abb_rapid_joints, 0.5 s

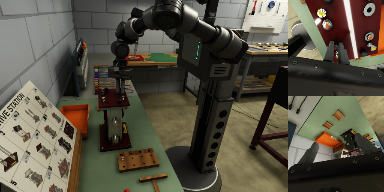R joints 119 70 -99 125 -70 19 95, 454 -333 1122, 25 40 -88, -85 53 0, 100. L joints 116 10 -127 90 -58 26 48, 567 128 1024, 0 0 -100, 85 -52 0, 12. Torso joints 763. Camera 667 950 1394, -24 -87 -43, -97 24 4
T_ROB_R: MoveAbsJ [119.3,70.1,-98.9,125.2,-70.3,18.8,94.7], vmax, fine, tool0;
T_ROB_R: g_MoveTo 99.6;
T_ROB_L: MoveAbsJ [116.5,9.5,-127.2,90.1,-57.7,25.9,48.0], vmax, fine, tool0;
T_ROB_L: g_MoveTo 11.9;
Set_torso [763.5];

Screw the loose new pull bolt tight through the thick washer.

T_ROB_R: MoveAbsJ [119.2,70.2,-98.9,125.2,-70.2,18.7,94.6], vmax, fine, tool0;
T_ROB_L: MoveAbsJ [116.5,8.9,-127.7,89.5,-57.1,26.3,14.3], vmax, fine, tool0;
T_ROB_L: g_MoveTo 26.9;
Set_torso [764.3];
